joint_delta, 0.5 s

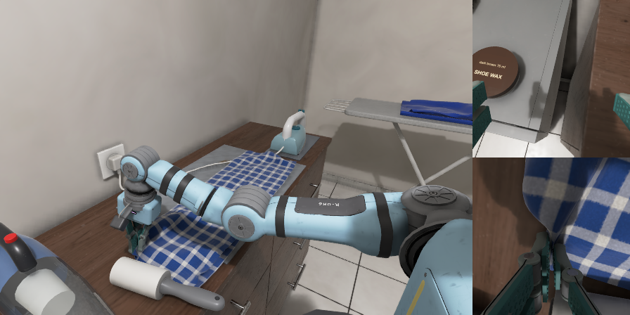R joints 73 1 39 1 -101 87, 601 -216 35, 18 0 -98, -98 -4 -18, 3. L joints 49 0 108 0 -114 0, 557 211 130, 68 0 -73, 0 -100 0, 120. Torso joints 294. Camera 229 183 512, 27 -86 -43, -95 -31 2

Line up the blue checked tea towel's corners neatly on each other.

R414500701504451511497
